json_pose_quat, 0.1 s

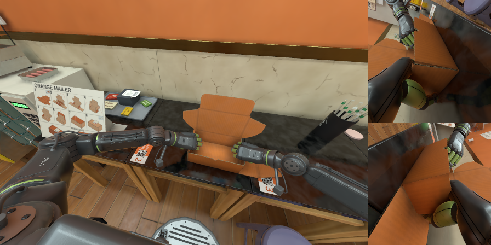R 473 -157 18, 56 16 -81, -2 98 19, 0, tips 15 39 124, 21 52 124, 4 52 125, -13 52 122, -29 53 110. L 465 62 27, 55 -16 -82, 3 99 -17, 24, tips 15 -27 124, 21 -66 125, 4 -66 125, -13 -66 122, -28 -69 110. Base. Camera 99 19 549, 70 17 -70, 23 -97 0
{"right": {"position": [0.473, -0.157, 0.018], "rotation": [0.293, 0.018, 0.951, 0.092], "gripper": 0.000, "thumb": [0.015, 0.039, 0.124], "index": [0.021, 0.052, 0.124], "middle": [0.004, 0.052, 0.125], "ring": [-0.013, 0.052, 0.122], "little": [-0.029, 0.053, 0.110]}, "left": {"position": [0.465, 0.062, 0.027], "rotation": [0.285, -0.012, 0.955, -0.085], "gripper": 0.024, "thumb": [0.015, -0.027, 0.124], "index": [0.021, -0.066, 0.125], "middle": [0.004, -0.066, 0.125], "ring": [-0.013, -0.066, 0.122], "little": [-0.028, -0.069, 0.110]}, "base": [0.000, 0.000, 0.000]}

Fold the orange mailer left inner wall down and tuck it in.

{"right": {"position": [0.471, -0.158, 0.007], "rotation": [0.297, 0.020, 0.950, 0.091], "thumb": [0.018, 0.057, 0.117], "index": [0.020, 0.043, 0.121], "middle": [0.005, 0.047, 0.123], "ring": [-0.012, 0.047, 0.120], "little": [-0.027, 0.049, 0.108]}, "left": {"position": [0.465, 0.064, 0.034], "rotation": [0.251, -0.003, 0.965, -0.074], "gripper": 0.055, "thumb": [0.015, -0.012, 0.124], "index": [0.021, -0.083, 0.125], "middle": [0.004, -0.082, 0.125], "ring": [-0.012, -0.079, 0.122], "little": [-0.028, -0.082, 0.110]}}
